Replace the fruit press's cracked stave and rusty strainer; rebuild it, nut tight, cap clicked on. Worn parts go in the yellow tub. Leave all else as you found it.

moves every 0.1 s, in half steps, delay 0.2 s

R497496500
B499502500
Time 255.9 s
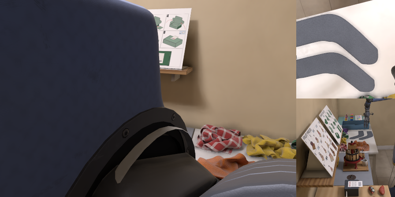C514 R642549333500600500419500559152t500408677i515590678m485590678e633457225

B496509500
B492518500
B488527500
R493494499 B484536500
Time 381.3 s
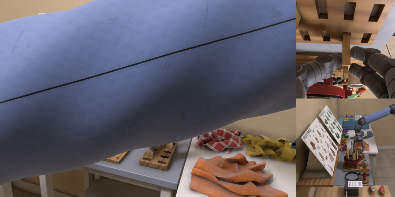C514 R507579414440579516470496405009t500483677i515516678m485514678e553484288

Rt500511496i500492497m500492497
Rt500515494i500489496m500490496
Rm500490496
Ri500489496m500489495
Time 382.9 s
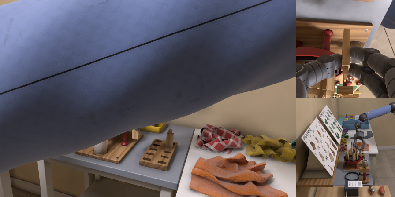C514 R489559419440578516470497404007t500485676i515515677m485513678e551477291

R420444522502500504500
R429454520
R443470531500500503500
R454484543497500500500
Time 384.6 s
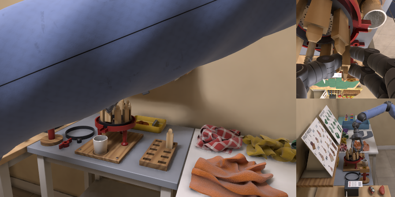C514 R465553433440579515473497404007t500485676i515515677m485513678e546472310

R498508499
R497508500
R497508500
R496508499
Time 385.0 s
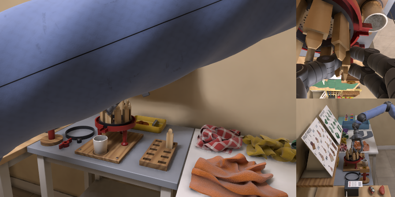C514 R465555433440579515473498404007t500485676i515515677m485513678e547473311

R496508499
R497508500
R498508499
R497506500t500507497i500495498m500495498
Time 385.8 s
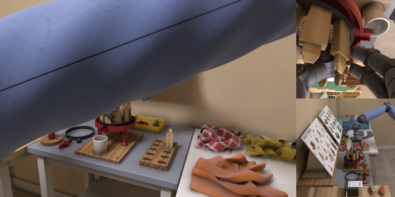C514 R465558433441579515473498404010t500483677i515516678m485515678e547475311

Rt500493500i500507500m500508500
hold
hold
hold
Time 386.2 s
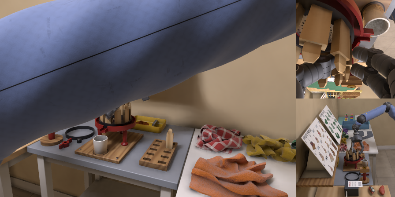C514 R465559433441579515473498404022t500477676i515522678m485521678e547475311

Rm500501500
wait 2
R498478499
R498458499e492482494
R498446499e492476488
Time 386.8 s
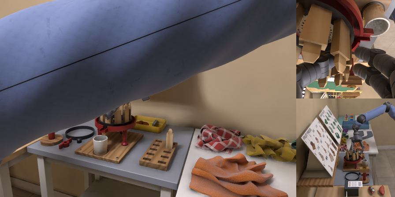C514 R465557433440579515473498404025t500475677i515523678m485523678e547475311

R501448498501500498500e492478488
R520458498503500500500
R541472497506500499500
R567484498508500499500
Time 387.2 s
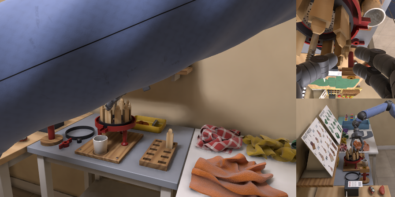C514 R467547433441579516473499404025t500475677i515523678m485523678e545470308

R583490496508500499500
R589502493e505504468
R586518490e503502477
R586530490498500499500
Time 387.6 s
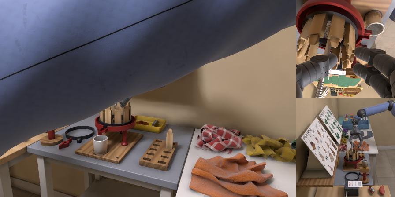C514 R484546432441578520473504404025t500475677i515523678m485523678e547471300

R591538490496502499500
R593542488494502501500
R591544487494502501500
R590542488493500499500
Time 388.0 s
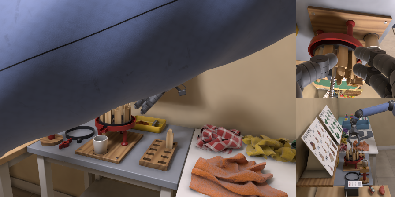C514 R503553430440578519472502404025t500475677i515523678m485523678e548473298

R587536489494500498500
R574530491496502499500e502510520
R556526492496502499500e506518518
R534528494
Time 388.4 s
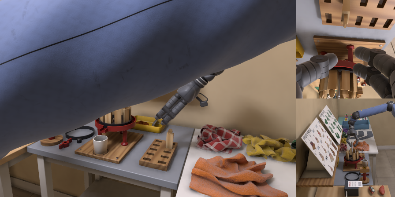C514 R522562428440578516471498404025t500475677i515523678m485523678e548474301

R513526497
R500516500
hold
hold
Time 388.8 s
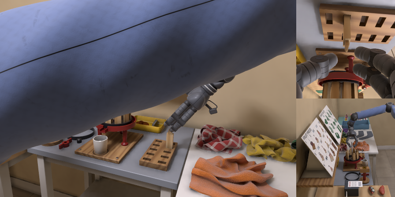C514 R527567427440578515471496404025t500475677i515523678m485523678e549477303

hold
R497512497
R497528497500502500500
R497540497
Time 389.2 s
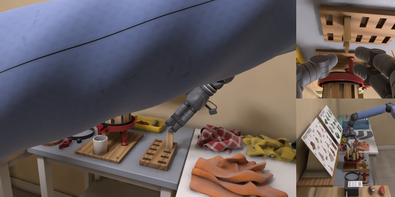C514 R527568427440579515471497404025t500475677i515523678m485523678e550477303

R497540497500502500500
R497534497
R498526499
R497512500
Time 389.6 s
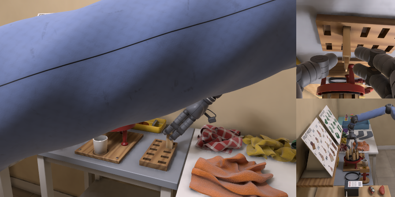C514 R527577427440579516470496405025t500475677i515523678m485523678e551482303

hold
hold
R498496499t500504500i500497500m500496500
Rt500505500i500496500m500495500
Rt500505500m500495500
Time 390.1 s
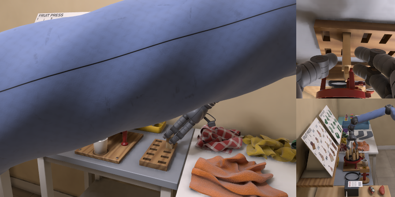C514 R527579427440579516470496405025t500475677i515523678m485523678e552484303

Rt500505500i500496500m500495500
Rt500505500i500496500m500495500
Rt500505500i500496500m500495500
Rt500505500i500496500m500495500
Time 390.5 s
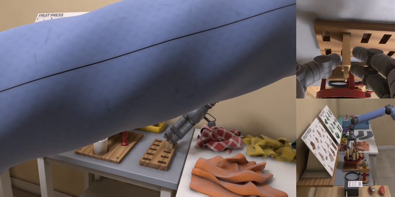C514 R527579427440579516470496405014t500482677i515519678m485517678e552484303

Rt500501500i500501500m500499500
Rt500505498i500497499m500495498
Rt500511495i500492497m500491496
Rt500515493i500489496m500488495
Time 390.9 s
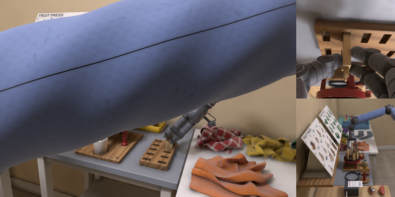C514 R527579427440579516470497405010t500484677i515517678m485515679e552483303

hold
Ri500489496m500488495
hold
hold
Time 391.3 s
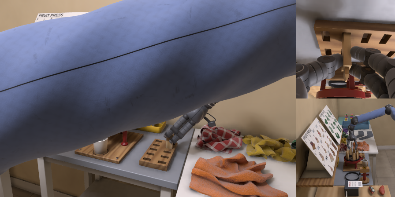C514 R527579427440579516470496405007t500486676i515516678m485514678e552484303

R497476500
R496456499498502499500
R489448501497510495500
R480454502492520491500
R466456503489528488500
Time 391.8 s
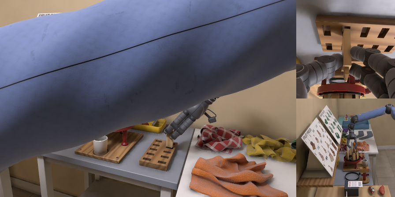C514 R526572427442580517467496406007t500486676i515516678m485514678e551481301

R451452506487532487500e494480482
R438450506489534485500e493478484
R431448508490536487500e492476488
R430450510492536488500e491476492
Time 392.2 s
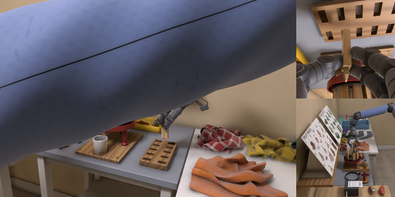C514 R517564428454586522446493416007t500486676i515516678m485514678e550477296

R430450510493536489500
R430450510495536491500
R431450508496538489500
R435450506498538490500
